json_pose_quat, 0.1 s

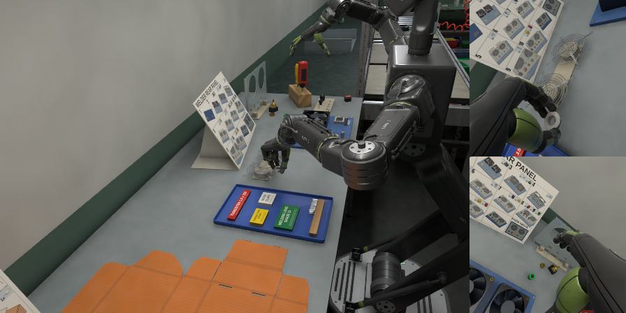R 398 -275 332, 0 -1 -100, 100 -1 0, 96, tips 15 -29 114, 21 122 114, 4 123 115, -13 123 111, -29 119 91. L 407 217 78, 2 -2 -100, -76 65 -3, 23, tips 15 -28 125, 24 -66 126, 6 -65 125, -10 -43 56, -22 -42 50. Base. Camera 136 1244 690, 34 -82 -47, -93 -35 -7
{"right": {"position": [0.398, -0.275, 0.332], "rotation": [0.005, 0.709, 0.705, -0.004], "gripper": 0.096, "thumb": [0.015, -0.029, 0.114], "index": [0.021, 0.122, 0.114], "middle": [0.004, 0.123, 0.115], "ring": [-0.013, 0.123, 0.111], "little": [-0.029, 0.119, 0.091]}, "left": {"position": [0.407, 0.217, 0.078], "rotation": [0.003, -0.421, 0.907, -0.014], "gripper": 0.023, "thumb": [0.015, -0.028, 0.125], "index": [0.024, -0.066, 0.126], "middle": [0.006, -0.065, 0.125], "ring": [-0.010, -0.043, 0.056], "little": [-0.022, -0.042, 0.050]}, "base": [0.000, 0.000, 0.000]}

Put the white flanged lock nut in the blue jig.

{"right": {"index": [0.021, 0.123, 0.113], "ring": [-0.013, 0.122, 0.112], "little": [-0.028, 0.119, 0.090]}, "left": {"position": [0.387, 0.166, 0.080], "rotation": [0.002, -0.379, 0.925, -0.014], "gripper": 0.008, "thumb": [0.015, -0.037, 0.123], "index": [0.024, -0.061, 0.125], "middle": [0.006, -0.061, 0.124], "ring": [-0.010, -0.043, 0.055], "little": [-0.021, -0.041, 0.051]}}
